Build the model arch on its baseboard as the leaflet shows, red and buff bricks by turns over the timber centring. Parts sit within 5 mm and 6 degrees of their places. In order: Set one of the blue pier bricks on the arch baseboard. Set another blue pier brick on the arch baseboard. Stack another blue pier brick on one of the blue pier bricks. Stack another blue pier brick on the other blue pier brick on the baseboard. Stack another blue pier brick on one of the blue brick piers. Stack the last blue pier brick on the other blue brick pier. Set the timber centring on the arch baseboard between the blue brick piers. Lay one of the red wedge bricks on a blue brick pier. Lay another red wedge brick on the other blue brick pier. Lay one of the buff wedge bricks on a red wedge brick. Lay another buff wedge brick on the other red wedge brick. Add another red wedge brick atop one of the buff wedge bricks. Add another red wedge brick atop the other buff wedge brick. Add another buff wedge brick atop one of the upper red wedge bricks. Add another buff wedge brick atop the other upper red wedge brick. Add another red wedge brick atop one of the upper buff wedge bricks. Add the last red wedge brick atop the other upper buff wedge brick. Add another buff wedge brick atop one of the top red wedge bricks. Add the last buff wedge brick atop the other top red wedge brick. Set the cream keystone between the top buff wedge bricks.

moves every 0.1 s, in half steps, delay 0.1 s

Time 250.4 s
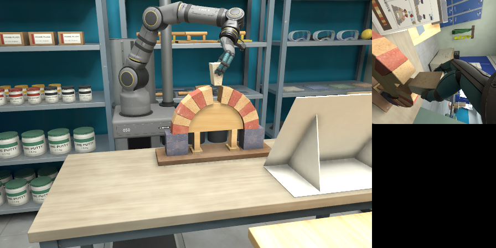C517 R527532489447584492515500401044t513510605i517567606m503567606e473488547

hold
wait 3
R494498497
Rt501529493i500483496
hold
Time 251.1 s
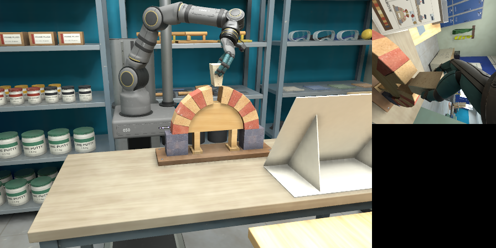C517 R527532489447584492515501401044t513510605i517567605m503567606e473488547

hold
hold
R497514500
R496530501501498501500
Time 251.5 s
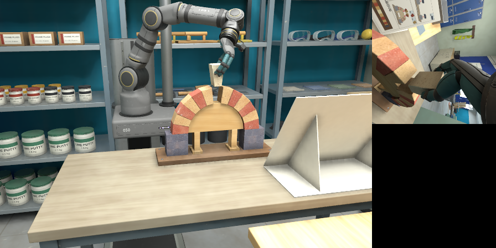C517 R527532489447584492515501401044t513510605i517567605m503567606e473488547

R494546500
R496552499
R496552499
R497546500
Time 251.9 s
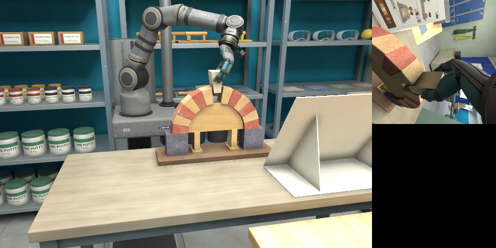C517 R527540489446584492516501401044t513510605i517567605m503567606e473488547

R497538500
R499530499
R499522499
R499516499
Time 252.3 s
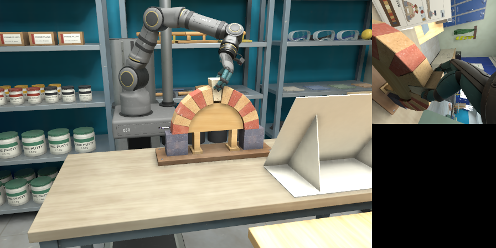C517 R526545489446584492516501401044t513510605i517567605m503567606e474488547

hold
hold
Rt500529493m501489497
hold
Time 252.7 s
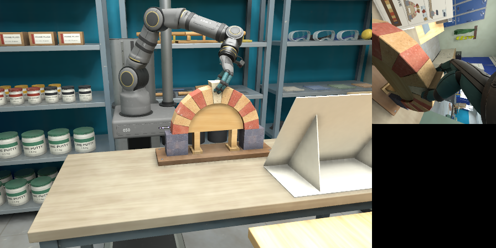C517 R527547489446584492516501401044t513510605i517567605m503567606e474488547

hold
R496500499t500515498i500491499m500494499
Rt501500500i499500500m499500500
Rt501499500i500501500m500501500
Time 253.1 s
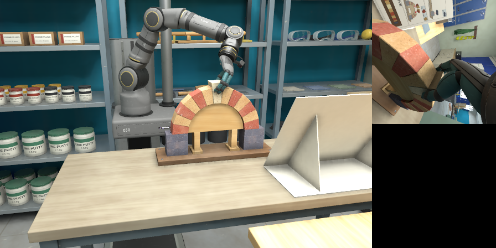C517 R527547489446584492516501401046t512509605i517567605m503568606e474488547

R499496499t501499500i500502500m500502500
R501484499t500499500i500502500m500502500
R506472500t500498500i500503500m500503500
R513456501t500492500i500508500m500507500
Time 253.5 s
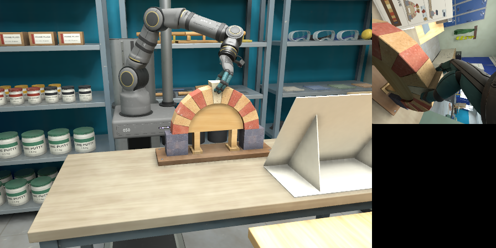C517 R527546489446584492516501401050t513507605i517570605m503570606e474488547

R517444502t500489500i500512500m500512500
R519428507501500499500t500487499i500512500m500514499
R520414514501500496500t500492499i500506500
R515402534503500486500t500496500i500504500m500504500
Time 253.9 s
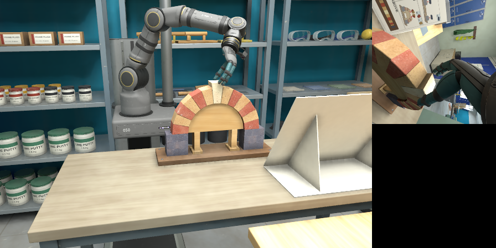C517 R530536490447584493516502401078t513494604i517584605m503585605e475489547

R507398554504500479500
R496408568504500473500
R490424571504500476500
R490446560504500482500
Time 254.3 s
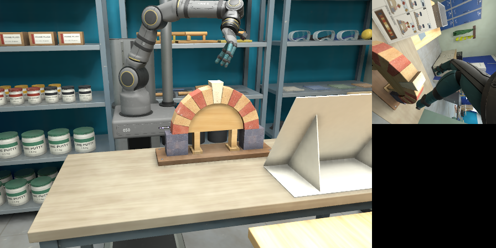C517 R531524498455589494516501401080t513493604i517586605m503585606e472487549

R491464544503500489500
hold
R496490513
hold
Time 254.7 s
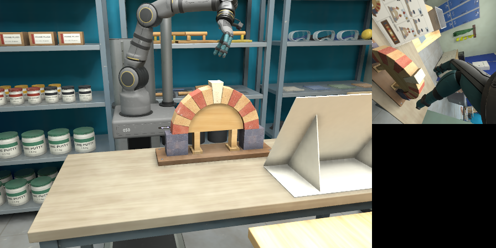C517 R530518505461592495517501401080t513493604i517586605m503585606e466484552

hold
hold
R497498497
hold
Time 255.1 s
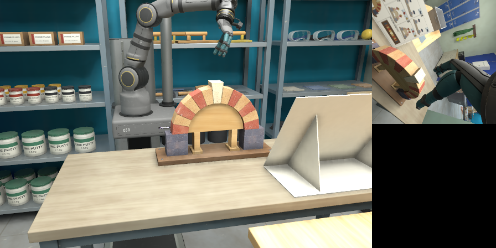C517 R530518505461592495516501401080t513493604i517586605m503585606e466484552

hold
hold
hold
hold
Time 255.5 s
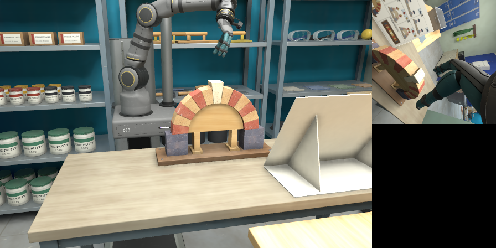C517 R530518505461592495516501401080t513493604i517586605m503585606e466484552

done
